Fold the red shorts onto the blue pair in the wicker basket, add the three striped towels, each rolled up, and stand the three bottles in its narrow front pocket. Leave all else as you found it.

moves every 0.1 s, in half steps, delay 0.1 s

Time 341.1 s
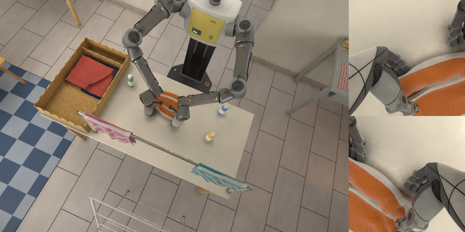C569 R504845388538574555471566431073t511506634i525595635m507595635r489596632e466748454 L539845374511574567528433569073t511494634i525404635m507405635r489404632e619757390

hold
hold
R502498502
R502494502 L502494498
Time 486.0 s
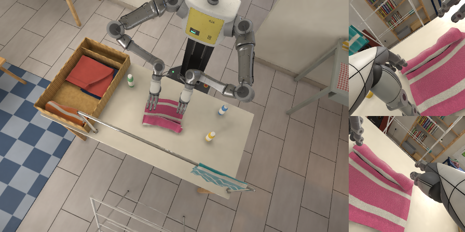C569 R503831402497599486482486403039t530604601i529655605m505666610r481656605e437762482 L547831392497599486525514596104t509509633i525388635m507387635r489386631e632761385

Rt499495505i500497504m500499502
Rt493471523i499487513m500490509r501497504
Rt486434535i497472523m501473519r503485514
Rt482402526i497464524m502462519r505476519
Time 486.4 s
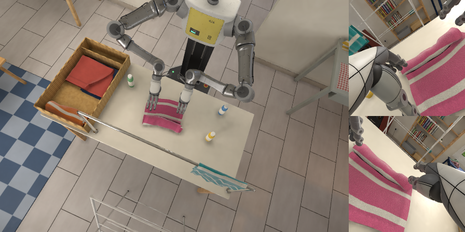C569 R503831402497599486482486403055t524576624i527641618m505653621r482651611e437762482 L547831392497599486525514596104t509510633i525388635m507387635r489386631e632761385

Rt485415510m501465514r506472518
Rt492448497i499485507m501475507r504473512
Rt497478496i499494503m500486503r502481507
Rr501490503
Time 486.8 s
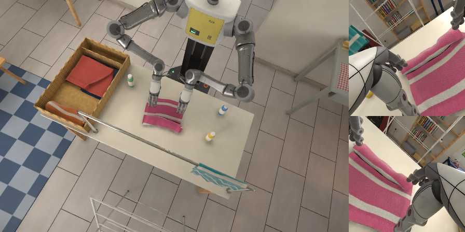C569 R503831402497599486482486403104t509492634i525614634m507615635r488617630e437762482 L547831392497599486525514596104t509510633i525388635m507387635r489386631e632761385

Rt500501500i500497501m500497500r501496501 Lt500498501i500502501m500501500r500502500
R498502502t501506501i500492501m500495500r500495500 L501502504t501494501i500506501m500504500r500506500
R495506505502498500500t501509500i500490500m500492500r500492500 L501506510502500500500t501491501i500509501m500508500r500509500
R495508507t502510500i500489500m500490500r500490500 L498508512t502491500i500509500m500510500r500510500
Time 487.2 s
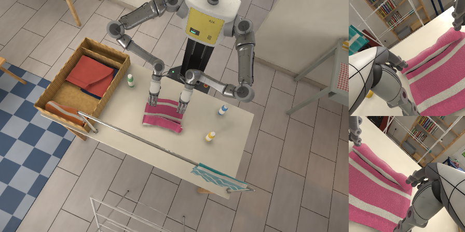C569 R502832402498599487482487402094t510497634i525604636m506608635r489609631e437762483 L547832392497599487525513596096t509505634i525395637m507391635r489392631e632762386

R493506505502498500500t502510500i500490500m500490500r500490500 L498508512502500500500m500511500r500510501
R493508505502498500500t502510500i500490500m500490500r500489500 L498508512502500498500i500505499m500510500r500510501
R495508505502498500500t502510500i500490500m500489500r500489500 L498508512502500498500t501497499i500507500m500510500r500511500
R495508505502498500500t502511500i500490500m500489500r500489500 L499508510502500500500t501494500i500510500m500511500r500511500
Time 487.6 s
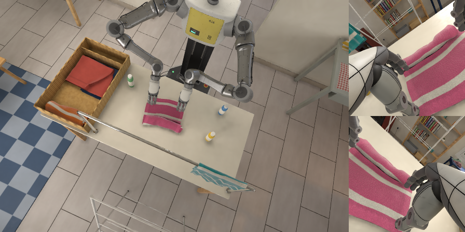C569 R501834404498599489484488402067t512510634i525591635m506595635r489595631e437762484 L546834395497599489525512596078t511498634i525403636m507405635r489406632e630764386

R495508505502498500500t502511500i500489500m500489500r500490500 L501508508502500500500t501491500i500510500m500511500r500511500
R497508504502498498500t502510500i500489500m500489500r500490500 L501508508502500500500t502490500i500510500m500511500r500510500
R497508504502498498500t501509500i500495500m500489500r500489500 L501510508504500501500t502489500i500509500m500511500r500511500e494500501
R497508504502498500500t500503500i500495500m500495500r500495500 L501510508t502489500i500510500m500505500r500505500
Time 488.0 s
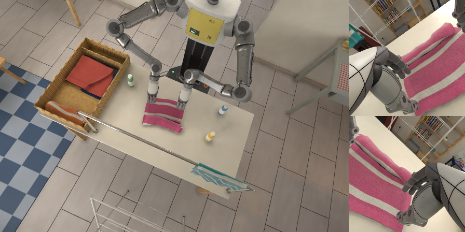C569 R500836404498600490485490402041t514522634i525579636m506581635r489582631e436762485 L546837396497600491525510596052t513486634i525416636m506419636r489419631e630765386

R497510504502498500500t500502500m500495500r500495500 L501508506502500498500t502490500i500506499m500505499r500505500
R499510504502498500500t500502500i500497500r500497500 L501508504t500499500i500502499m500501500
R499510504502498500500t500504499i500497499 L499510504502500500500t500493499i499507499m500505499
R500508502502498500500t500499500i500499500r500500501 L499510504502500500500t500499500i500502500m500501500
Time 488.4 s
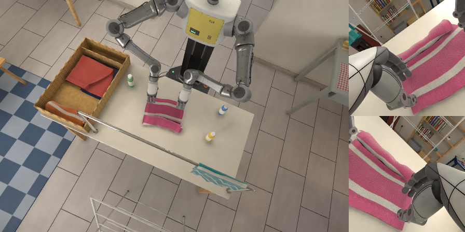C569 R499839405498600492487492401034t514525634i525575635m506576635r489577631e436763486 L546839397498600492525508596039t514479634i525423635m506424635r489424631e629766387

R502508500t500499500r500499500e503496490 L502508502502500500500t501496500m500501500
R502510500502500498500t500505499i500497499m500498499e503498492 L502508500502500500500t500494499i500502500m500502500
R502510502t500499500i500501500m500500501 L502510500502500498500t500501500i500499500m500499500
R502508502502500500500t500499500i500501500m500501500 L502510502502500498500t500501500m500499500
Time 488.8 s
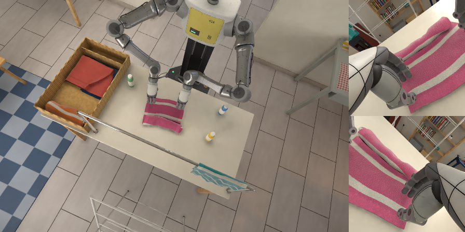C569 R499841405499600494487494401030t515527633i525573635m506575635r489576631e436763485 L546841397499600494525506597031t515473633i525426635m506426635r489424631e629767387

R502508500502500500500t500499501m500501501 L502510502502500500500t500501501i500499501
R502510500502500500500 L502510500
R502510502502500500500 L502510500502500500500
R502510502502500500500 L502510502
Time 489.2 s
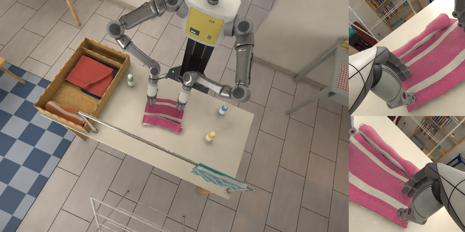C569 R499844405499600495487495401033t515526634i525575635m506576636r489576631e437764485 L546844397499600496525505597033t514474634i525425636m506424635r489424631e630769388

R502510500m500500499 L502510502502500500500
R500510500 L502510500
R500510500500500500500 L502512500
R502512502 L502512500
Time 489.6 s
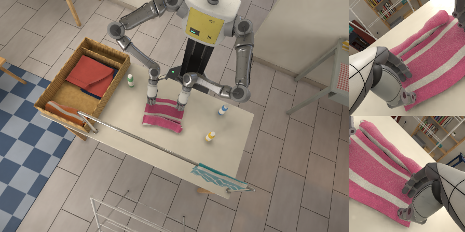C569 R499847405499600496487496401033t515526634i525575635m506576635r489576631e438766485 L546847397499600497525504597033t515474634i525425636m506424635r489424631e630771388

R502512502 L502512500
R502514502 L502514502e494502501
R502514500 L502514502e494504501
R502508500 L502508500
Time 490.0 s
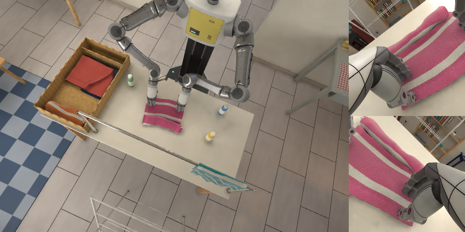C569 R499850405499600496487496401033t515526634i525575635m506576635r489576631e438768485 L546850397499600496525504597033t515474634i525425636m506424635r489424631e629772389

L502502502
hold
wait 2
R502502502t500499500 L502502500
L502504500
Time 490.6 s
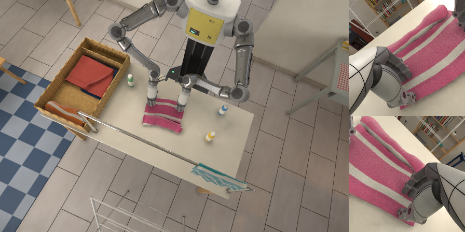C569 R499851405499600496487496401033t515526634i525575635m506576635r489576631e438769485 L546851397499600497525504597033t515474634i525425636m506424635r489424631e629772389

R502502500 L502506502
L502508500i500499499
L502506500t500501500
R500504500
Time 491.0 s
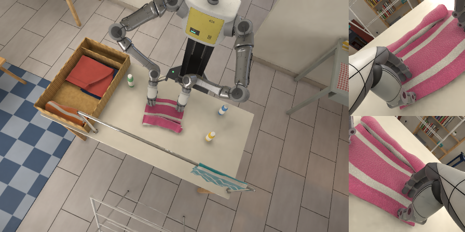C569 R499851405499600496487496401033t515526634i525575635m506576635r489576631e439769485 L546851397499600497525504597033t515474634i525425635m506424635r489424631e629772389

Lm500501501
R502504502 Li500499500r500501500
R500506500t500501500r500497500 L500506500t500498500i500502500m500502500r500502500
R500504498500500500500t501510498i500495499m500498500r500495500 L500506498t500493499i500503500r500505500
R500504498t502521495i499489498m500495499 Lt502481495i499509498m500505498
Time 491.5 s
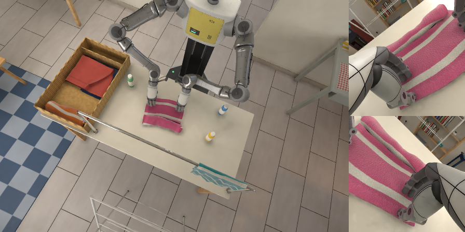C569 R499851405499600497487497401032t515527634i525574635m506575635r489573631e439769485 L546851397499600497525503597031t515473634i525426635m506426635r489427631e629772389

R501504496t503531490i498484496m500492498 L501506496500498500500t503471490i499515496m500508497
R501502496t502525491i499486496m500491498r500498500 L501504496t502473490i499515495m500509497r500502500
R500502498t500515493i499489496m500492498r500496500 L500502498t501483494i499511497m500507499r500503500
R500502500t500514495i499489497m500494499r500495500 L502502498t500487495m500506499r500503500
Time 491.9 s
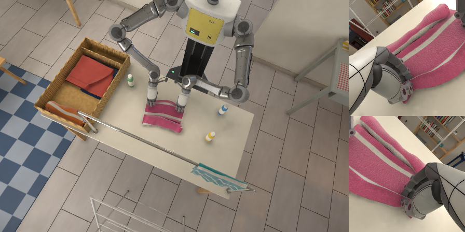C569 R499852403499600496487496401002t519548629i524564633m506567633r489569631e439769484 L545852396499600497525503597002t519452628i524435633m507433633r489431631e629773389

R500502498t500514494i499488496m500494498r500496500 L502504498t500486495i499511497m500506499r500503500
R501502496t500515494i499487496m500494499r500497500 L501506496t500485494i499512496m500507498r500504500
R501504496t501516493i499486495m500493498r500497500 L501506496t501485493i499513496m499507498
R501506496t501516493 L501506496t501484493m499508498r500503500
